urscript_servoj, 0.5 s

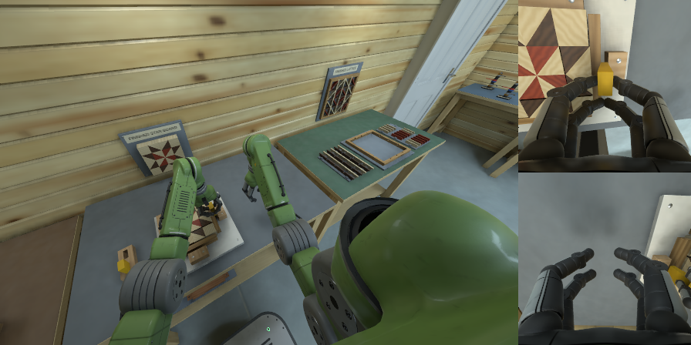R joints 10 -6 78 47 105 165 2, 514 -270 134, 0 1 -100, -5 100 1, 28, tips 18 -22 147, 18 22 147, -18 22 147, -18 -22 147. L joints -27 21 60 23 144 124 -106, 562 -80 98, 0 -14 -99, -3 -99 14, 13, tips 18 15 146, 18 -15 146, -18 -6 143, -18 6 143. Torso joints 715. Base. Camera 105 -43 725, 62 -36 -70, -50 -86 0
servoj([0.1688, -0.1127, 1.3553, 0.8249, 1.8338, 2.8818, 0.0353]) # right
rq_move(198) # right
set_thumb([0.018, -0.022, 0.147]) # right
set_index([0.018, 0.022, 0.147]) # right
set_middle([-0.018, 0.022, 0.147]) # right
set_ring([-0.018, -0.022, 0.147]) # right
servoj([-0.4683, 0.3602, 1.0441, 0.4073, 2.5101, 2.1634, -1.8581]) # left
rq_move(228) # left
set_thumb([0.018, 0.015, 0.146]) # left
set_index([0.018, -0.015, 0.146]) # left
set_middle([-0.018, -0.006, 0.143]) # left
set_ring([-0.018, 0.006, 0.143]) # left
set_torso([0.715])
set_base([0.000, 0.000, 0.0000])

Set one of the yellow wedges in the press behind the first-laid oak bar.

rq_move(197) # right
servoj([-0.5386, 0.4713, 0.9631, 0.3211, 2.3798, 2.1659, -1.8162]) # left
rq_move(255) # left
set_thumb([0.018, 0.003, 0.141]) # left
set_index([0.018, 0.001, 0.140]) # left
set_middle([-0.018, 0.001, 0.140]) # left
set_ring([-0.018, -0.001, 0.140]) # left
set_base([0.000, 0.000, 0.0003])
